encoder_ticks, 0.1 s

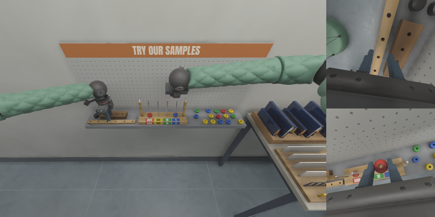R joints 93 39 -102 122 -130 78 91, 737 -70 208, 57 -1 -82, -1 -100 0, 31. L joints 76 59 -93 110 78 -78 -38, 706 328 59, 0 -1 -100, 100 0 0, 34. Torso joints 760. Base. Head 0 44. Camera 147 2 672, 72 -1 -70, -1 -100 0
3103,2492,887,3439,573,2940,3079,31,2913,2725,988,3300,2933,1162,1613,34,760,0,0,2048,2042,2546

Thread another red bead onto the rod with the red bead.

3093,2425,892,3413,570,2960,3114,24,2915,2725,989,3302,2933,1160,1615,34,758,0,0,2048,2044,2546
